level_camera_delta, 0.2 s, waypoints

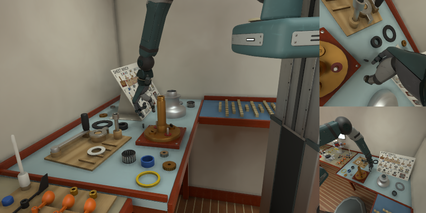R -68 333 976, 47 88 0, -86 46 20, 27, tips 15 20 124, 15 81 126, 6 43 75. Base. Camera 408, -1 30 95, 100 4 0

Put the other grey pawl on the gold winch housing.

R500502498501527511490t500505500i500488500m500500500 B500500500
